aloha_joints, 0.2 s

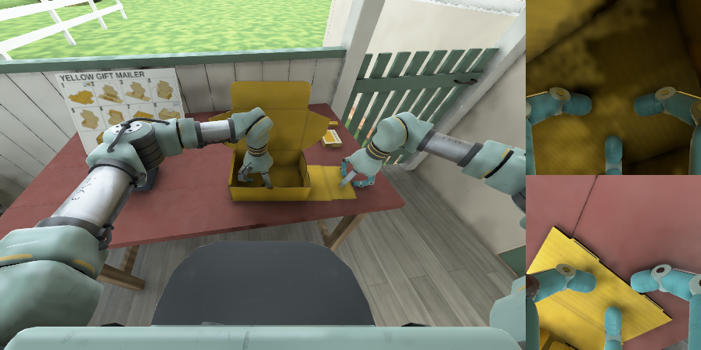R joints 81 57 -89 96 -114 87 2, 511 -302 6, 7 20 -98, -98 -17 -10, 38, tips 0 -27 132, 24 14 133, -23 13 133. L joints 83 14 -92 86 -128 102 131, 514 15 2, 1 -3 -100, -1 100 -3, 47, tips 0 30 132, 28 -16 132, -28 -16 133. Torso joints 259. Base. Head 0 49. Camera 98 2 513, 66 0 -75, 0 -100 0
[1.453, 0.238, -1.604, 1.495, -2.235, 1.781, 2.286, 0.33, 0.000, 0.030, 0.132, 0.028, -0.016, 0.132, -0.028, -0.016, 0.133, 1.409, 0.986, -1.553, 1.670, -1.994, 1.525, 0.038, 0.27, 0.000, -0.027, 0.132, 0.024, 0.014, 0.133, -0.023, 0.013, 0.133, 0.259, 0.000, 0.000, 0.000, 0.000, 0.851]

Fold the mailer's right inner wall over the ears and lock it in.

[1.439, 0.239, -1.607, 1.493, -2.240, 1.770, 2.290, 0.36, 0.000, 0.032, 0.134, 0.031, -0.020, 0.135, -0.028, -0.015, 0.133, 1.408, 0.976, -1.552, 1.674, -1.999, 1.525, 0.053, 0.27, 0.000, -0.027, 0.132, 0.024, 0.014, 0.133, -0.024, 0.013, 0.133, 0.258, 0.000, 0.000, 0.000, 0.000, 0.849]
